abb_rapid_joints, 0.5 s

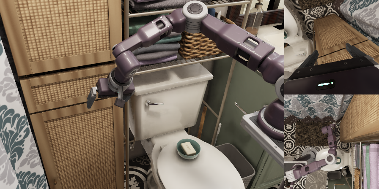R joints -19 75 69 85 75 -70 -68, 490 393 500, 50 16 -85, -1 98 17, 110. Camera -257 574 1106, 74 -31 -60, -37 -93 3
MoveAbsJ [-19.4,75.0,69.2,84.9,74.5,-69.7,-68.0], vmax, fine, tool0;
g_MoveTo 109.9;

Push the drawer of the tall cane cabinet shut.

Stop;
